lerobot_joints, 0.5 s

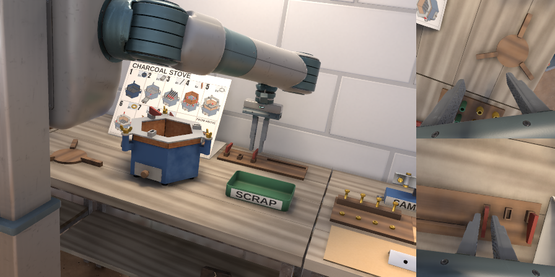R joints 76 35 -90 65 -95 82 -151, 712 -320 60, -8 0 -100, -3 100 0, 21. L joints 105 59 -116 131 -93 75 11, 454 294 187, 0 0 -100, -87 -50 0, 82. Torso joints 753. Base. Camera -647 -620 589, 88 31 -35, 37 -92 11
{"right_j1.pos": 75.7, "right_j2.pos": 34.9, "right_j3.pos": -89.9, "right_j4.pos": 64.7, "right_j5.pos": -95.3, "right_j6.pos": 81.5, "right_j7.pos": -151.4, "right_grip.pos": 16, "left_j1.pos": 104.6, "left_j2.pos": 58.9, "left_j3.pos": -115.9, "left_j4.pos": 131.3, "left_j5.pos": -93.4, "left_j6.pos": 74.9, "left_j7.pos": 10.9, "left_grip.pos": 64, "t1.pos": 752.7, "forward.pos": 0.0, "left.pos": 0.0, "turn_left.pos": 0.0}

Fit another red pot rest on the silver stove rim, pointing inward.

{"right_j1.pos": 74.2, "right_j2.pos": 34.2, "right_j3.pos": -90.1, "right_j4.pos": 63.3, "right_j5.pos": -95.9, "right_j6.pos": 79.9, "right_j7.pos": -152.0, "right_grip.pos": 16, "left_j1.pos": 104.6, "left_j2.pos": 58.9, "left_j3.pos": -115.9, "left_j4.pos": 131.3, "left_j5.pos": -93.5, "left_j6.pos": 74.9, "left_j7.pos": 10.9, "left_grip.pos": 64, "t1.pos": 752.8, "forward.pos": 0.1, "left.pos": 0.0, "turn_left.pos": 0.0}
